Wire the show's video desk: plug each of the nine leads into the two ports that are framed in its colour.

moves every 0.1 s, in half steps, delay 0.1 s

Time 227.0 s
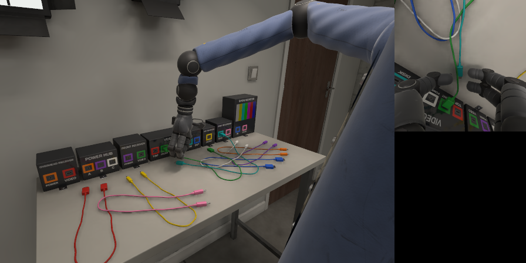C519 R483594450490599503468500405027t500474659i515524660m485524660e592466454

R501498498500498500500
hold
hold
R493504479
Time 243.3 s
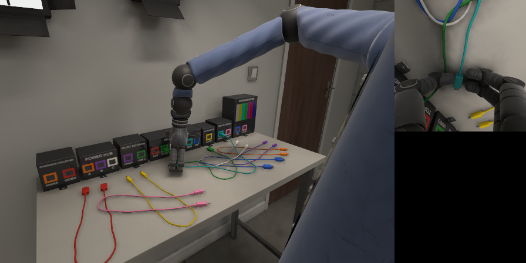C519 R477605443489599500509501400021t500477659i515520659m485520660e583470454

Ri500496501m500496500
Rt500501499
Rm500496501
Ri500497501m500496500
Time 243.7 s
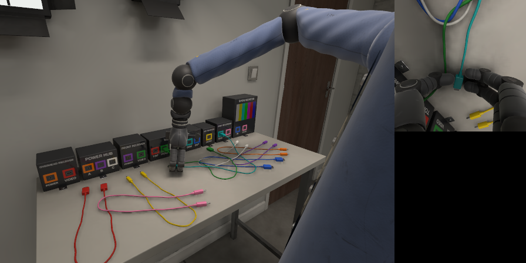C519 R477605443489599500509501400017t500477659i515517659m485518660e583470454

Ri500497501m500495500
Rt500501500i500497501m500495500
Ri500497501m500495500
Ri500497501m500501500
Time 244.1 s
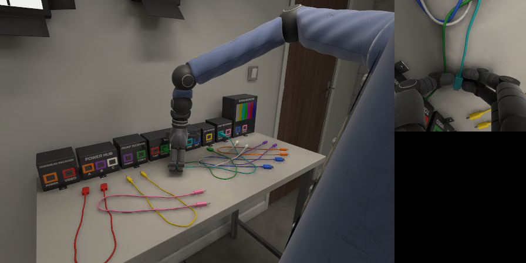C519 R477605443489599500509501400013t500477658i515513659m485513660e583470454

Ri500497502m500501500
Ri500497501
Rt500505499i500500501m500496499
Rt500511496i500496498m500492496
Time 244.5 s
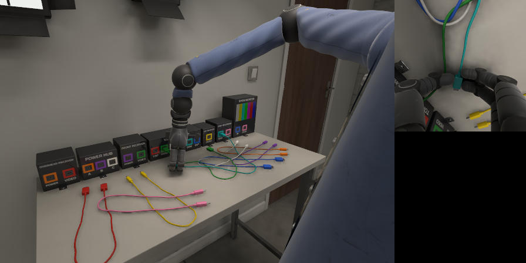C519 R478605443489599500509501400012t500477658i515510659m485513660e583470454

Rt500516493i500492496m500488494
Rt500516492i500491495m500487493
Ri500490495
hold
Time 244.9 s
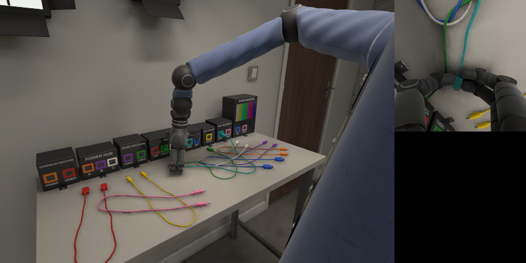C519 R477605443489599500509501400008t500480658i515510658m485512660e583470454

hold
hold
R501490498
R501476498
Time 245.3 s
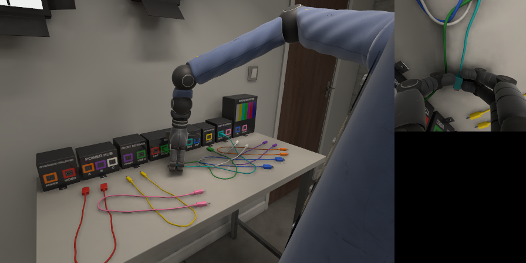C519 R477605443489599500509501400008t500480658i515509658m485512660e583470454

R500460497t500514493i500491496m500487494
R500450497t500511494i500493497m500489495e508472493
R498450496
R498460496
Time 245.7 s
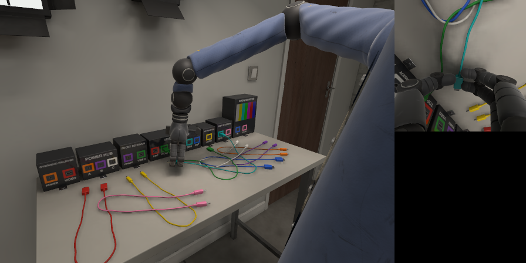C519 R478598443489599500509501400008t500480659i515510659m485512661e585466453

R500478497
hold
R500498497
hold
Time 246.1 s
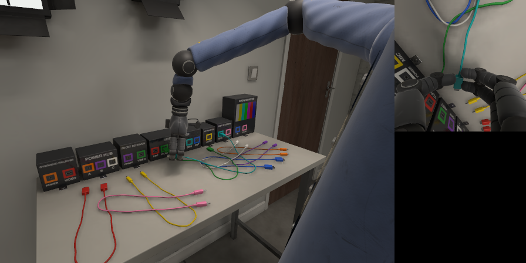C519 R478593443489599500509501400008t500480659i515510659m485512661e586463452

hold
hold
hold
hold
R513482510500508500500
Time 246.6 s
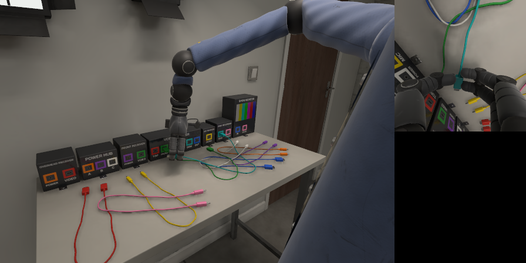C519 R478593443489599499509500400008t500480659i515510659m485512661e586463452

R529468525500518500500
R547460544500534500500
R557464557498552499500e558496500
R557478560498564499500t500512494i500492496m500488494e553502501
